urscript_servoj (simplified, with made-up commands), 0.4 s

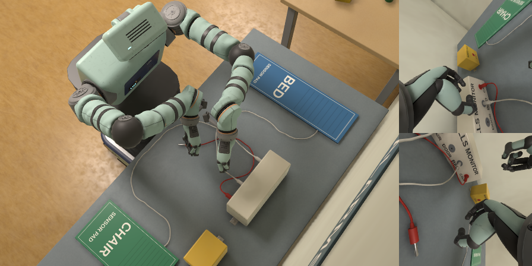R joints 139 39 -108 118 134 -118 156, 451 -106 895, -19 -40 -90, 90 -45 0, 13, tips 14 21 90, 14 58 92, 5 37 62. L joints 107 27 -51 75 99 -90 28, 612 -84 985, 18 9 -98, -45 89 0, 14, tips 14 -21 90, 14 -59 91, 5 -36 62. Torso joints 123. Base. Camera 887 -441 2280, -29 27 -92, 77 63 -6
right: servoj([2.4315, 0.6767, -1.8867, 2.0585, 2.3307, -2.0615, 2.7188])
right: rq_move(212)
right: set_thumb([0.014, 0.021, 0.090])
right: set_index([0.014, 0.058, 0.092])
right: set_middle([0.005, 0.037, 0.062])
left: servoj([1.8647, 0.4790, -0.8984, 1.3102, 1.7318, -1.5747, 0.4899])
left: rq_move(210)
left: set_thumb([0.014, -0.021, 0.090])
left: set_index([0.014, -0.059, 0.091])
left: set_middle([0.005, -0.036, 0.062])
set_torso([0.123])
set_base([0.000, 0.000, 0.0000])

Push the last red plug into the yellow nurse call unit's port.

right: servoj([2.5522, 0.4775, -2.0285, 1.8770, 2.5738, -1.9268, 2.7888])
right: set_thumb([0.015, 0.020, 0.090])
right: set_index([0.014, 0.059, 0.092])
left: servoj([1.8671, 0.4800, -0.8978, 1.3121, 1.7328, -1.5761, 0.4922])
left: rq_move(209)
left: set_middle([0.006, -0.036, 0.062])
set_base([0.000, 0.000, 0.0001])
